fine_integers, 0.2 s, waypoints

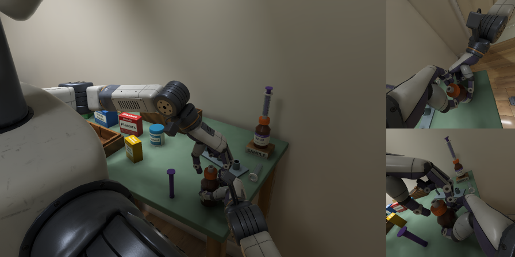R 484 37 49, -4 89 -46, 100 5 1, 44, tips 15 15 124, 24 74 125, 6 75 125, -10 43 56, -22 41 51. L 481 40 109, -1 0 -100, -60 80 0, 42, tips 15 -19 124, 24 -75 125, 6 -75 125, -10 -40 65, -21 -39 60. Base. Camera -4 -377 608, 61 61 -50, 71 -70 1
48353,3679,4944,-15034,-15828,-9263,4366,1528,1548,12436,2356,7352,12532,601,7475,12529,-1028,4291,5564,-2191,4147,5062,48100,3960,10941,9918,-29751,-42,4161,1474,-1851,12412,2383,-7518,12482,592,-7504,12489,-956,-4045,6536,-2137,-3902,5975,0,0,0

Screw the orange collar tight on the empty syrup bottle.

48367,3591,4647,-15068,-15816,-9222,2884,1702,5841,10940,2145,5086,11932,607,5302,11795,-1064,4238,5615,-2118,4066,5116,48239,3835,10941,16832,-26470,-36,4156,1466,-1908,12412,2387,-7523,12480,595,-7497,12492,-958,-4047,6513,-2116,-3904,5980,5,1,0
